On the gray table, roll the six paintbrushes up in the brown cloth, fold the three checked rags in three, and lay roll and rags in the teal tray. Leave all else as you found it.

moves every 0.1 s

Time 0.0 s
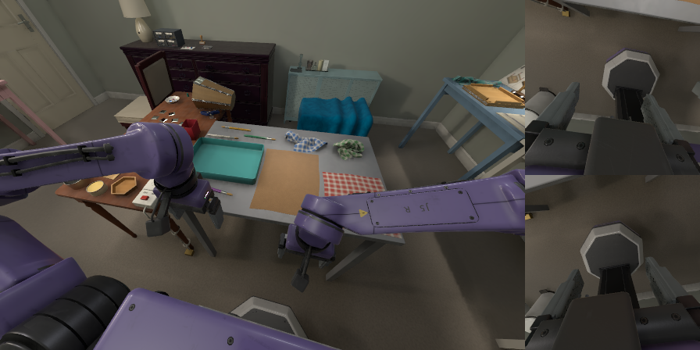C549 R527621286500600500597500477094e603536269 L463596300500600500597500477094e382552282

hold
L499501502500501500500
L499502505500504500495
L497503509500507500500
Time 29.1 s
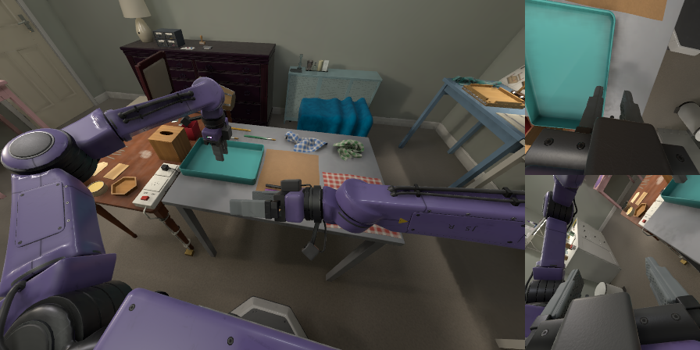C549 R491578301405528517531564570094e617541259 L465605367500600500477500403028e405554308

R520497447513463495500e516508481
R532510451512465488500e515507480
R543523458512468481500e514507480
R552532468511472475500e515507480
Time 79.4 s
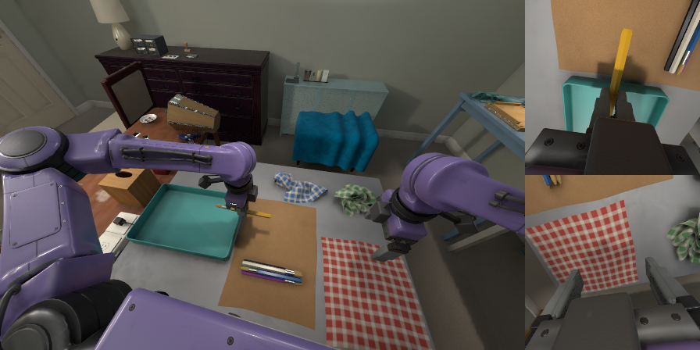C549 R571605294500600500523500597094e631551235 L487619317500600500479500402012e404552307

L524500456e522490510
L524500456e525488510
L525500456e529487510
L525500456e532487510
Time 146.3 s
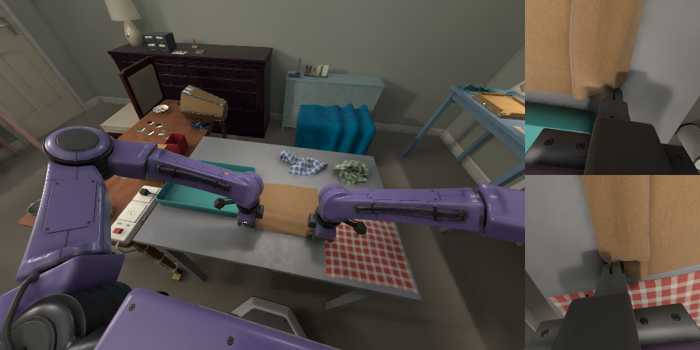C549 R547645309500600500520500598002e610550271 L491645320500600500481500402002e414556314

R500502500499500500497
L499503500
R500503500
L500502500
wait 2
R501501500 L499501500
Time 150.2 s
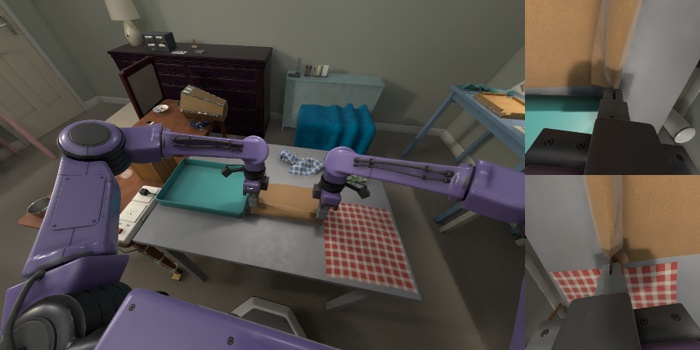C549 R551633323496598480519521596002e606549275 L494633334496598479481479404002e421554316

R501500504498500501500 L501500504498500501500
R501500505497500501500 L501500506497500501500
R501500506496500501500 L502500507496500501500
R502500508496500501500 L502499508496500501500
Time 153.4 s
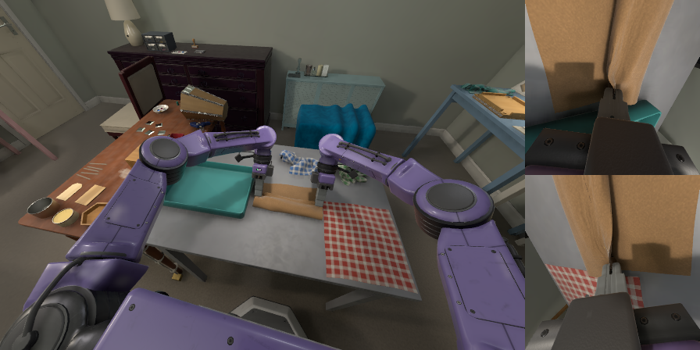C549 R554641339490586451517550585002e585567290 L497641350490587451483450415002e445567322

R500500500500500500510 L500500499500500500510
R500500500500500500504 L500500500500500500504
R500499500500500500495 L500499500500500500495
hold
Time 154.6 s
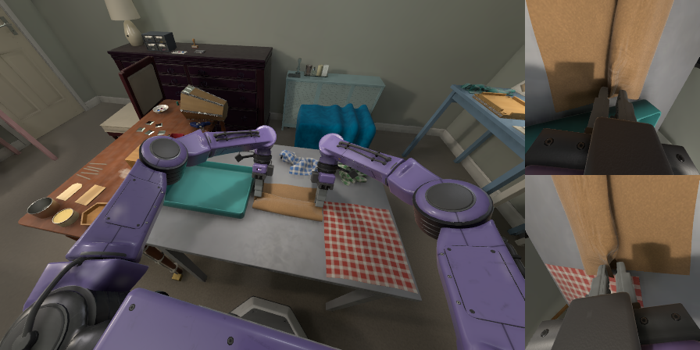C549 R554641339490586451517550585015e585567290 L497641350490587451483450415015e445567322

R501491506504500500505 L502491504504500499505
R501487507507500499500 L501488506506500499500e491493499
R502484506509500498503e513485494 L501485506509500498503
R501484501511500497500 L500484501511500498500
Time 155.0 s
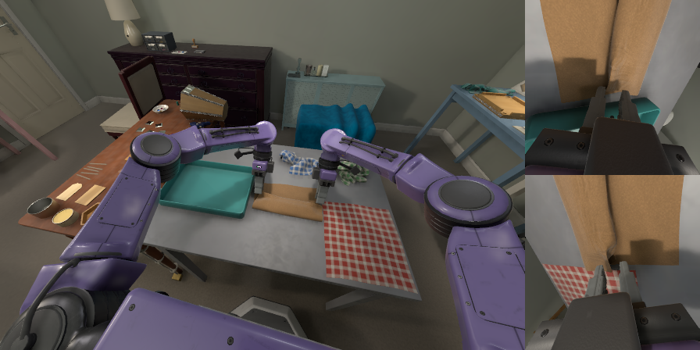C549 R555636341492590458518543589023e587563289 L498636352492591458483458411023e443565321

R499485495513500497500 L499485496513500497500
R498487490515500497500 L498487490514500497500
R497489487515500498504 L497489487515500497503
R496491486514500498500 L497491485514500497500
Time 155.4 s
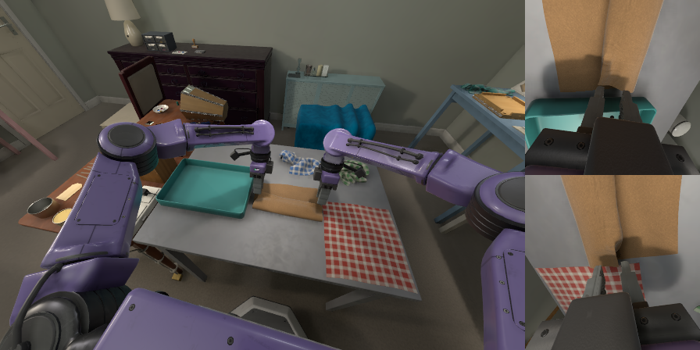C549 R554632338495597475519526595027e596555283 L497632349495597475481474405026e433557320

R496494485513500498500 L496493485513500497500
R496496484511500498500 L496497484511500497500
R496499483510500498500 L496499483510500498500
R496501482509500498500e515493486 L496501482509500498500
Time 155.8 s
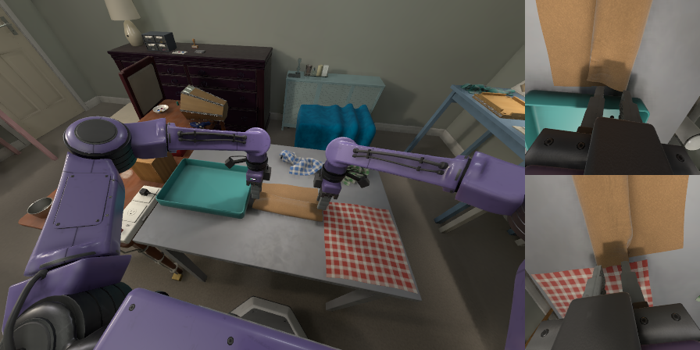C549 R553631332498599489519512597027e603548277 L496631343498599489481488403026e425553317

R496503482509500498500e513494487 L496502483509500498503
R496503484507500499500 L496503485507500499500
R496502487506500499500 L497503486506500499500
R497501490505500499500 L498502490505500499500
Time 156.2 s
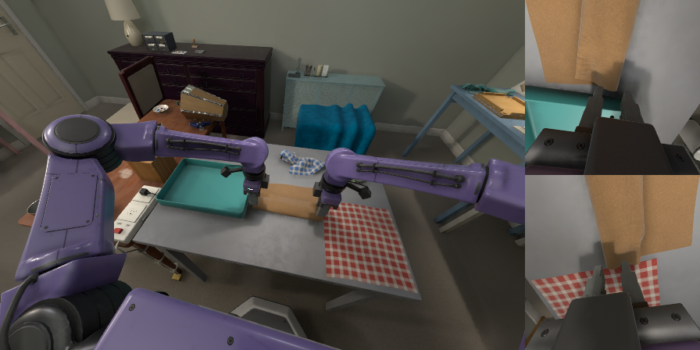C549 R551632327499600498519502598027e607546273 L495632338500600498481498402029e420551314

R499501493 L498502492e493501498
R499501495 Le495502499
R500501498
R500501499500500500500
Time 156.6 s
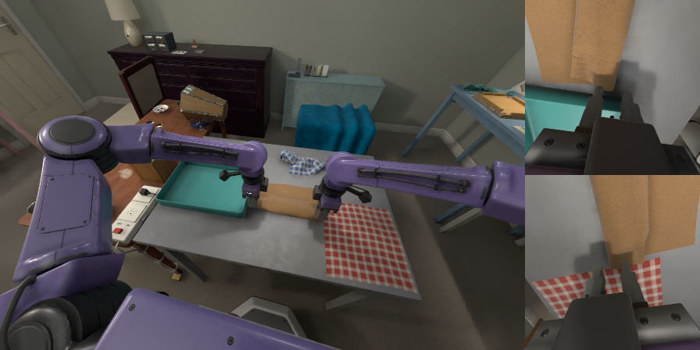C549 R551632325500600500519500598027e607545272 L494632336500600500481500402029e418551314

R500500500
hold
R500500500
R500502500 L500502500501500500500
R500505500 L501504501
R500508500 L501508501500501500500
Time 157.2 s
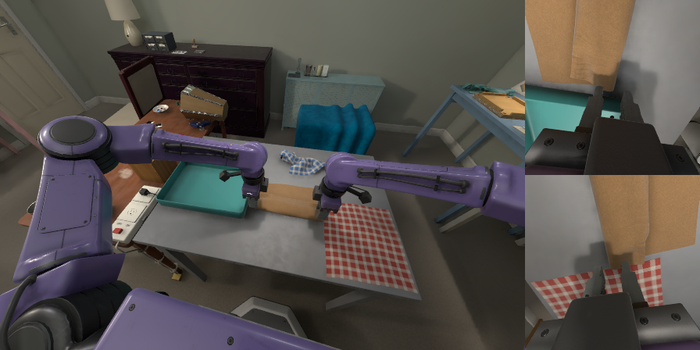C549 R551633325500600500519500598027e607545272 L494633336500600500481500402029e418551314

R500510500500501500500 L501510502500501500500
R500512500 L501512502500501500500
R500512500 L501512502
R500510500501501500500 L501511501500501500500
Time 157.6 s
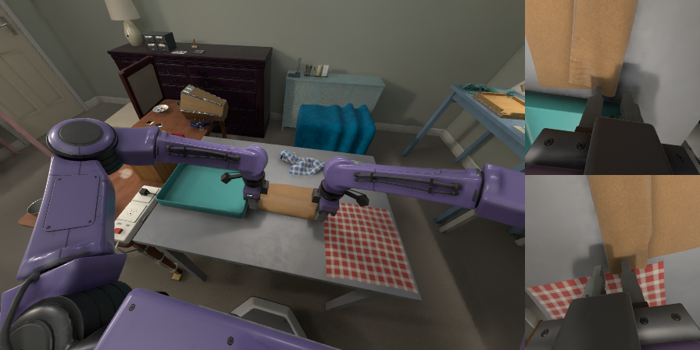C549 R551637325500600500520500598027e607547273 L495637337500600500480500402029e419553315

R501508500 L501508501
hold
hold
L500501500
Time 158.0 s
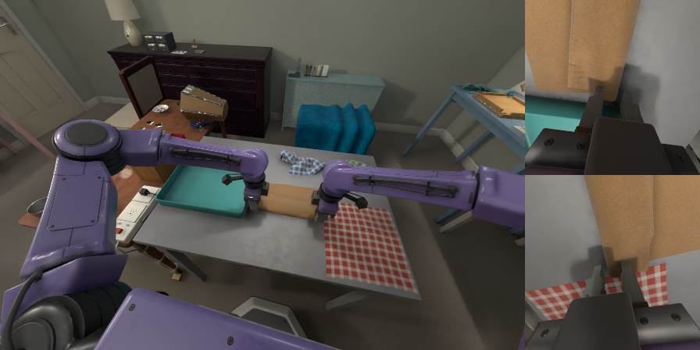C549 R551639325500600500521500598027e607548273 L495639337500600500479500402029e420554315

R500500500
hold
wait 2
R500501500
L500501500
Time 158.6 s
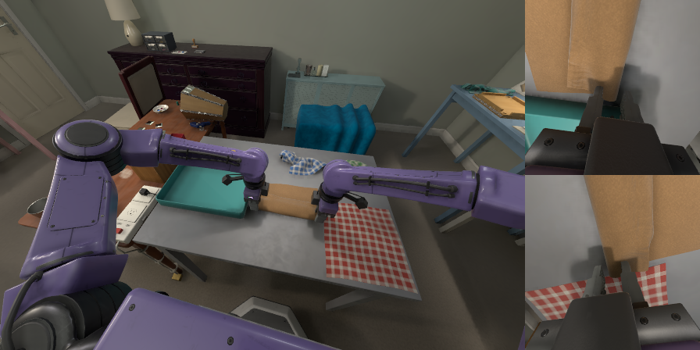C549 R551639326500600501521500598027e607548273 L495639337500600500479500402029e420554315

R500503500 L500503500
R500504500 L499504500
R500506500 L499505500
R500506500 L500506500
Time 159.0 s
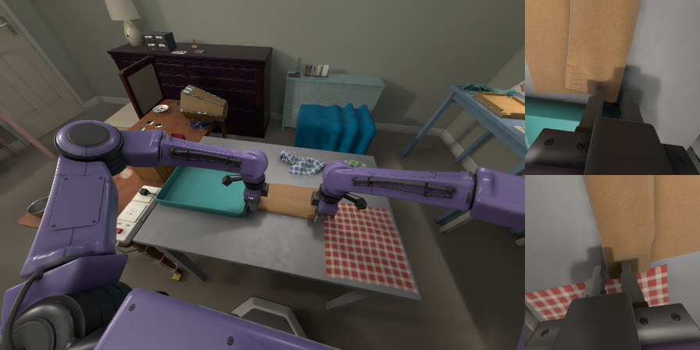C549 R551640326500600500521500598027e607548274 L495640338500600500479500402029e420554316

R500507500 L500507500e501507502
R500507500 L500507500
R500506500 L500506500
R500505500e501507502 L500506500
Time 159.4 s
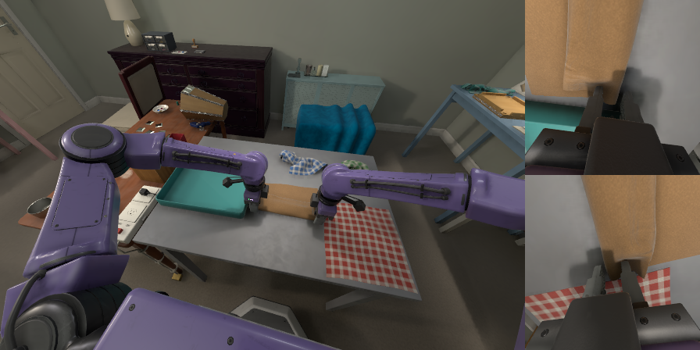C549 R551643326500600500521500598027e606549275 L495642338500600500479500402029e420556316

R500504500e501507502 L500505499
R500504500e500505502 L500504499
hold
hold
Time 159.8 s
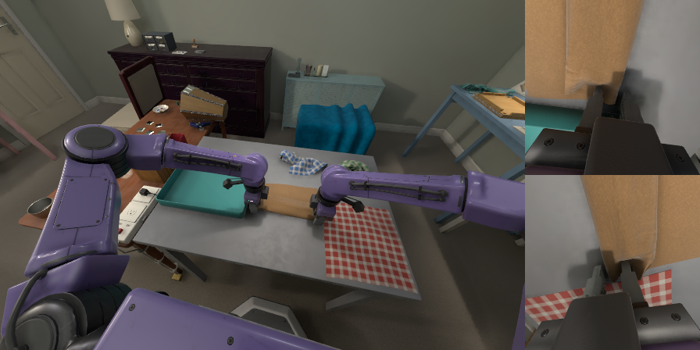C549 R551644326500600500521500598027e607551275 L495644338500600500479500402029e420557316

hold
hold
hold
hold
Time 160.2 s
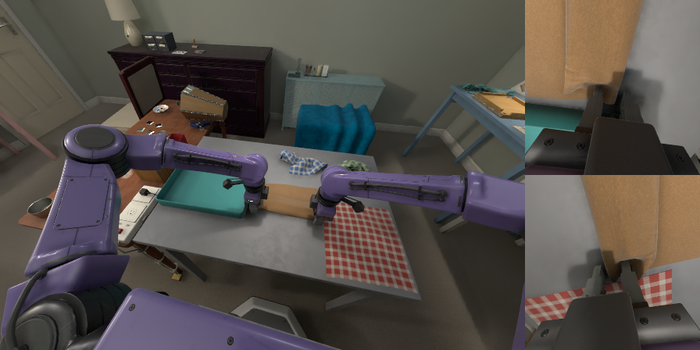C549 R551644326500600501521500598027e607551275 L495644337500600500479500402029e420557316

L500501500
R500501500 L500502500
R500502500
hold
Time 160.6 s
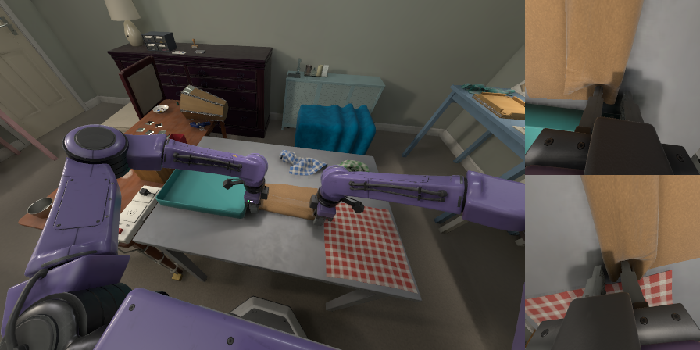C549 R551644326500600501521499598027e607551275 L495644338500600500479500402029e420557317

R500502500500500500496 L499502500500500501494
hold
R500502500
hold
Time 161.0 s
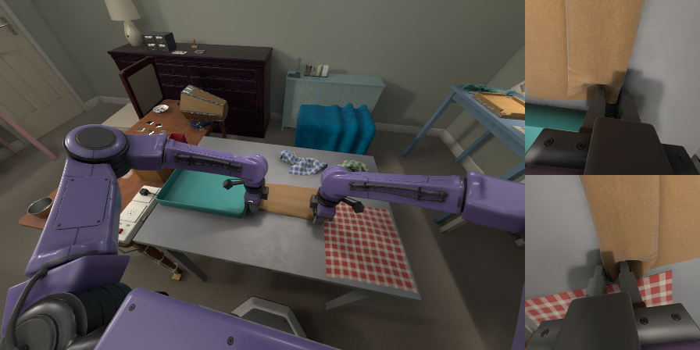C549 R551644326500600501521499598023e607551275 L495644338500600500479500402023e420557317

R500502500499500500495 L500502500500500500495
hold
hold
L500503500
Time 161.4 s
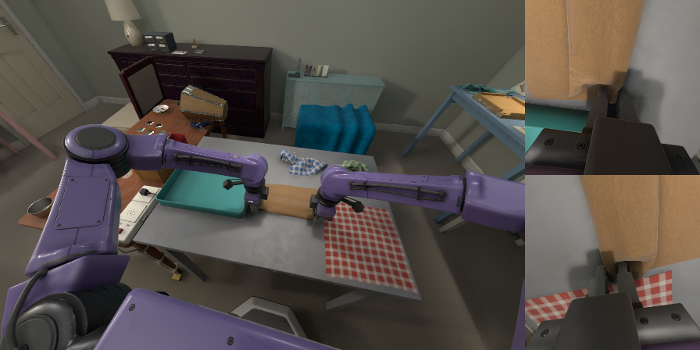C549 R551645326500600500521500598018e607551275 L495644338500600501479501402018e420557317

R500503500500500499494 L500503500500500500494
L500502500
R501503500500500500496 L499502500500500501496
R501502500
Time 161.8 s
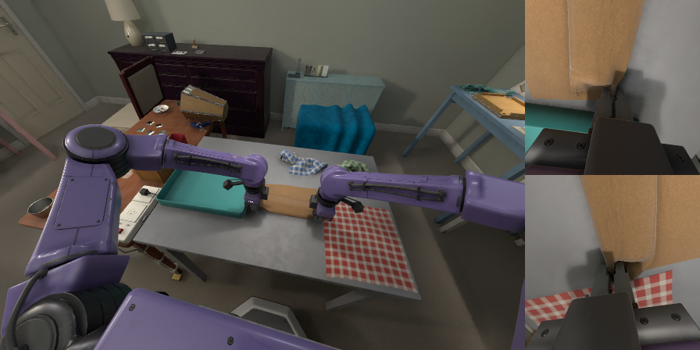C549 R551644326500600501521499598011e607551276 L495644338500600501479501402009e420557317

R501503500499500500497 L500503501499501501497
hold
R500503501499500499497
L499503500500500500500
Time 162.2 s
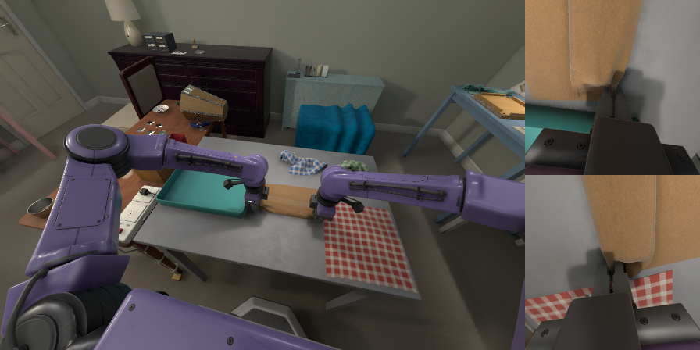C549 R551644326500600500521500598009e607551276 L495644338500600501479501402006e421557317

R501503501500500500500 L499503500500500500497
L499502501500500500504
R500502500500500500497 L499503501499500501504
hold
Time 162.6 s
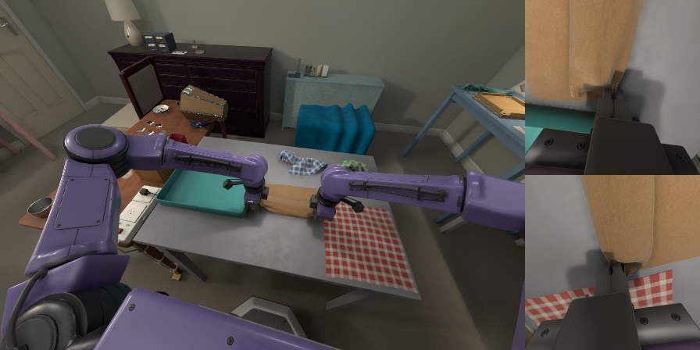C549 R551644326500600501521499598005e607551276 L495644338501600501479501402006e420557317

R500502501500500500497
hold
hold
hold
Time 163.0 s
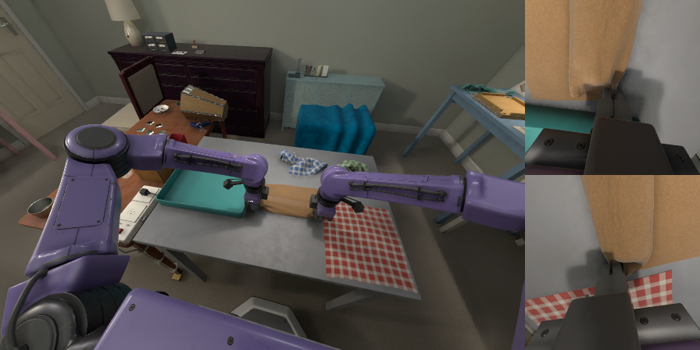C549 R551644326500600501521499598003e607551276 L495644338500600500479500402006e420557317

hold
R500502500499500500504
L499502500
R500500497 L499501497
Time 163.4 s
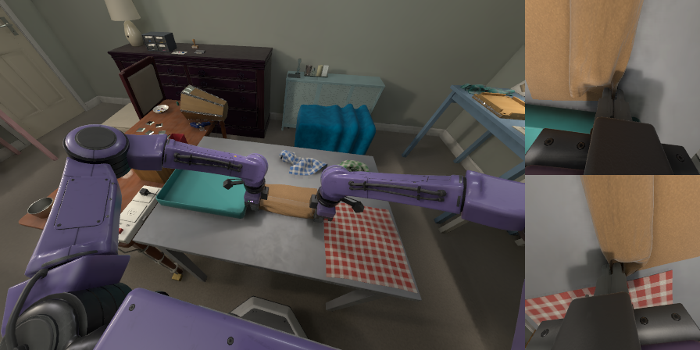C549 R551644326500600500521500598004e607551275 L495644338500600500479500402006e420557317

R499498494499499500500 L498499494
R498497489 L496497489
R497496484498499500500 L495496484499499500500
R495496479 L494496479498499500500
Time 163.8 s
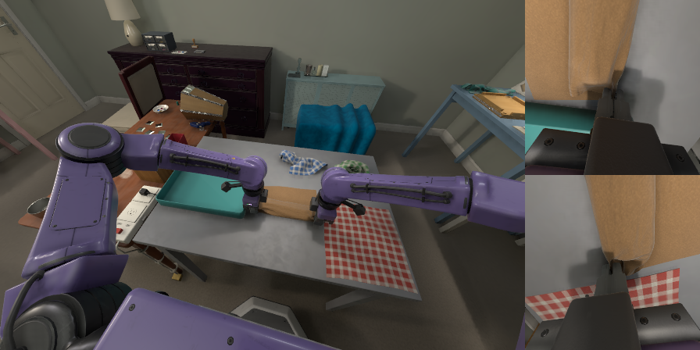C549 R550643322500600499520501598004e607549274 L494643333500600500479500402006e419555316

R494497475497500500500 L494497476498499501500
R494498473497500500500e504496495 L493499473497500501500e493498496
R494500473496499500500e505498495 L493500472497500501500e492499497
R494500473496499501500e505498495 L493500471496499501500e492500497
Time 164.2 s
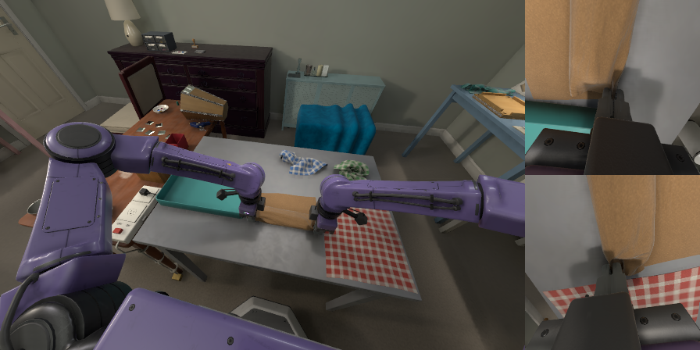C549 R548643312500600496520504598004e609548272 L492643324499600497480497402006e416554314

R493500473e504497495 L493500472496499501500e494498497
R493500472497500501500e503497495 L493500471496500501500e494498497
R494500472497500500500e502497496 L493500471497500501500e494498497
R494500472496500500500 L493500471497500501500e495499497
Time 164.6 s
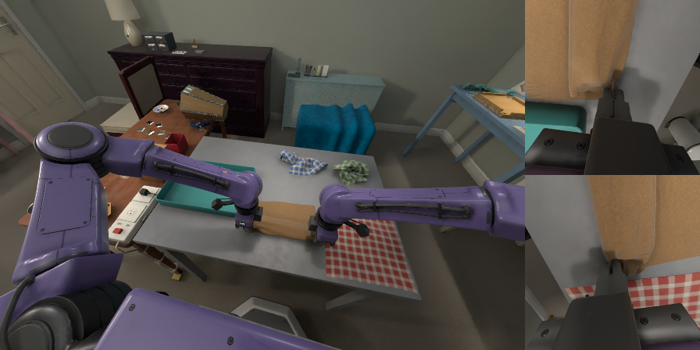C549 R546643303499600492519508598004e610547270 L489643314498600493480493402006e414554313

R494499472496499501500 L493500472497500501500
R493499472496499501500 L493500472496500501500
R494499473 L494499472496499501500
R494500476497500500500 L494500475
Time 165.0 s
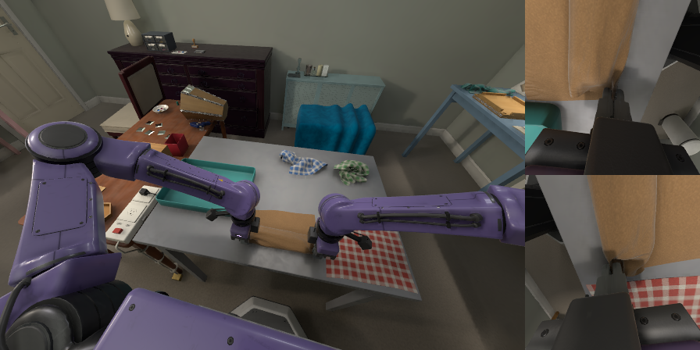C549 R544642293498599489519512598004e610545269 L487643304498599489481489402006e412553312

R495500480497500500500 L495500479497499500500
R496500484 L496500484498500500500
R498500488 L497500488
R499500493499500501500 L498500493499500501500e499501500
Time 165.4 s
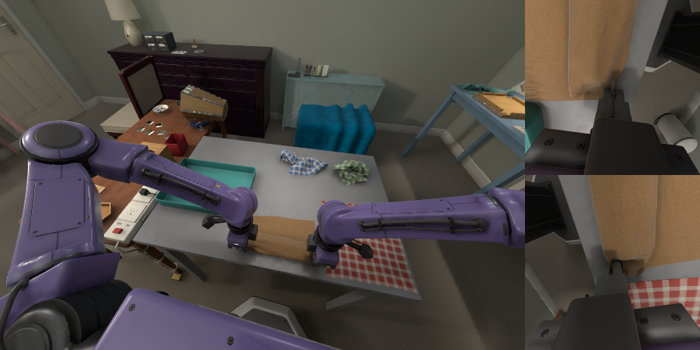C549 R543642288498599486519514597004e610544269 L486643299498599487481487403006e412552311

Le499503501
hold
hold
hold
hold
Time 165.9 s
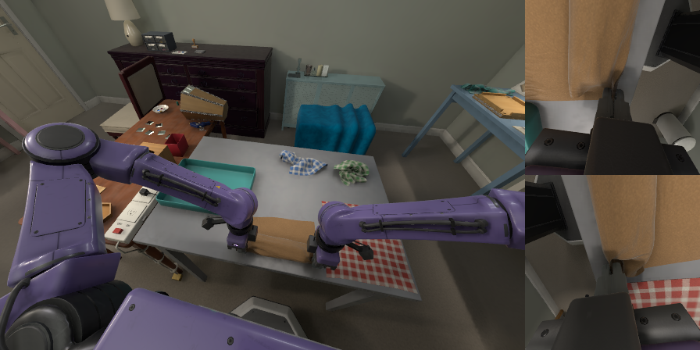C549 R543642287497599486518515597004e611544268 L486643298497599487482486403006e411553311

R500499500e501502500 L500499500
R500498501e501502499 L500497501
R501496501e501500498 L500495502
R501494502e501497497 L500494502
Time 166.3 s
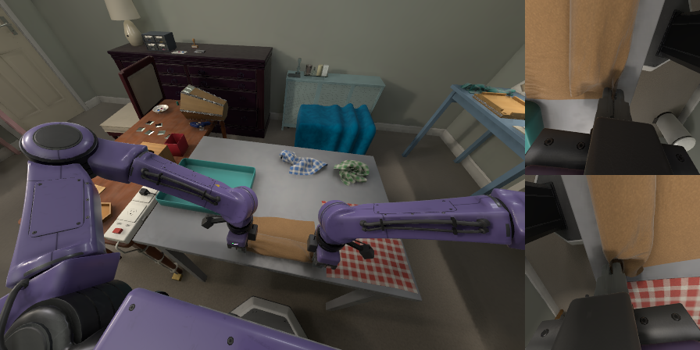C549 R543641288497599486518514597004e611544268 L486641299497599486482486403006e411552311

R501492502e501497497 L501492502
R501492503500500499500e501497498 L501491503
R501491504 L501491504
R501491505 L501491505499500499500
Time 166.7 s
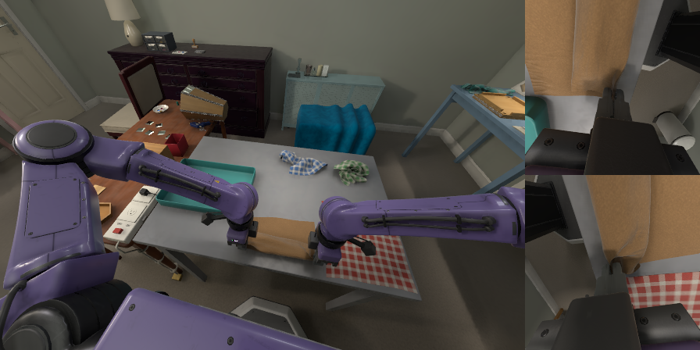C549 R543639289498599486518514597004e611543267 L486639300497599487482486403006e411551311

R501492506 L501492506
R502492507 L501492507499500500500
R502493508499500500500 L502492508
R503493508 L502493508
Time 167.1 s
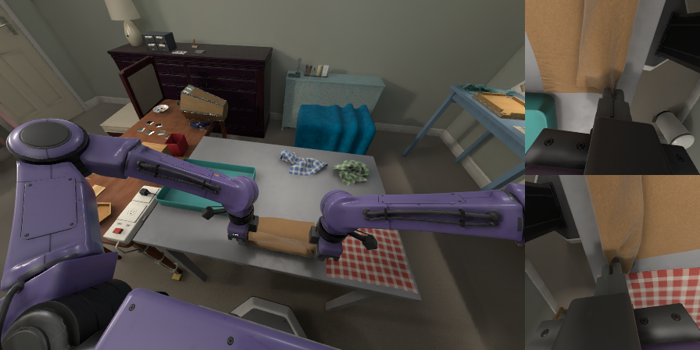C549 R544636291498599486518514597004e611542266 L486636302497599486482485403006e410550310

R502494508499500501500 L502493508499500500500
R502494509499500501500 L502494508498500500500
R502495509 L502495509
R502496509498500500500 L502496509498500501500
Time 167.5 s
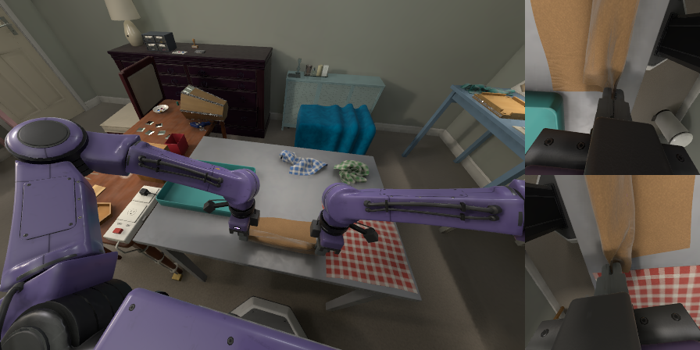C549 R544634294497599484518516597004e611542266 L487634305497599484481484403006e410549310

R502496509498500500500 L502497510
R502497509498500500500 L502497509498500500500
R503497510498500500500 L502497510498500500500
R503498510498500500500 L502498509498500500500
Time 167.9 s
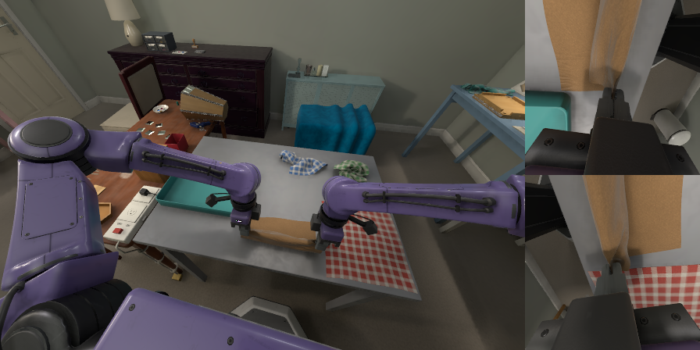C549 R545633298497598482518519597004e611542267 L488633309497598481482481404006e411549310

R503498510498500501500 L503498510498500501500
R502499509497500501500 L503499509497500501500
R502499509 L503499510
R502499510497500500500 L502499510497500500500
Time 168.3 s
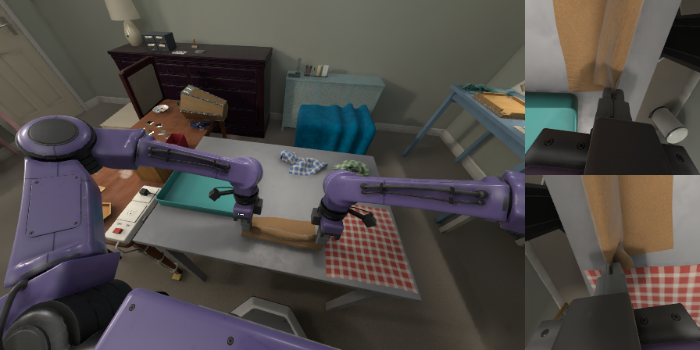C549 R546633301496598479518522596004e610543268 L489632312496598478482478404006e413549311

R503499510497500500500 L502500510497500500500
R502500510496500501500 L502500510497500501500e504506504
R503500510497500501500 L502500510497500501500e505506504
R503501509497500501500 L502500509496500501500
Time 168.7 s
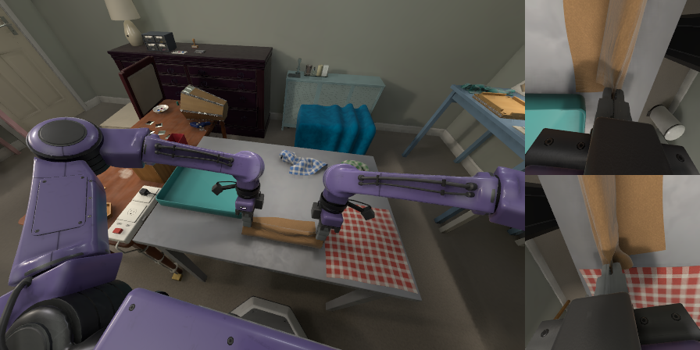C549 R547632305495597475518526595004e608544270 L490632316495597475482474405006e415551312

R502501509497500501500 L502501509496500501500
R502501509496500500500 L502501509496500501500
R502501509496500500500e497508507 L502502509496500501500
R502502509496500501500e497508507 L502502509496500500500
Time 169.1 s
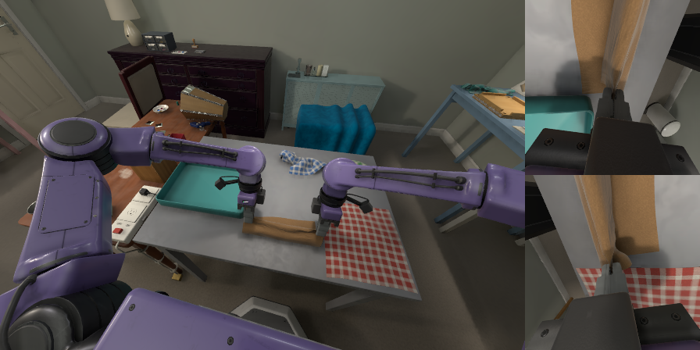C549 R548633308495595470518530594004e607546272 L490633319494595470482469407005e417552314

R502503509496500501500e497509507 L502503509496500501500
R503503509496500501500e495507507 L502503509496500501500
R502504509496500501500 L502504509496500501500
R502504508496500501500 L502504508496500501500
